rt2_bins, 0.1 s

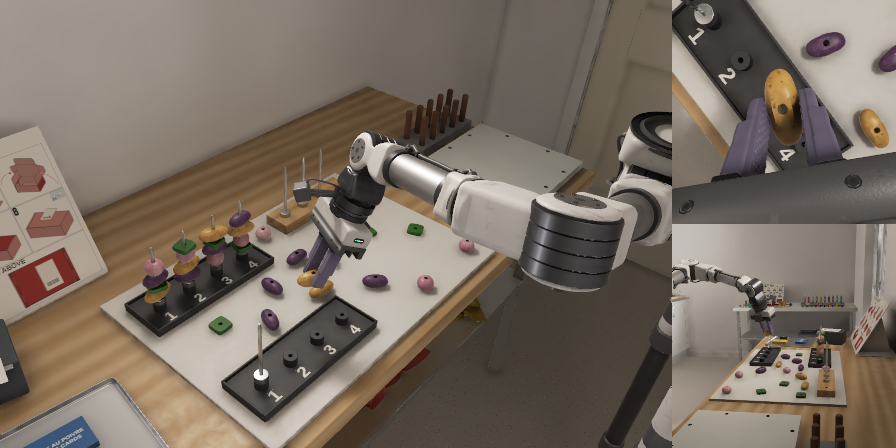R 683 228 971, 26 33 -91, 79 -61 0, 24. Base. Camera 304 924 1643, 36 -73 -58, -88 -47 5

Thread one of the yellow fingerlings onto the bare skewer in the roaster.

0 129 147 133 128 129 142 204 128 128 128
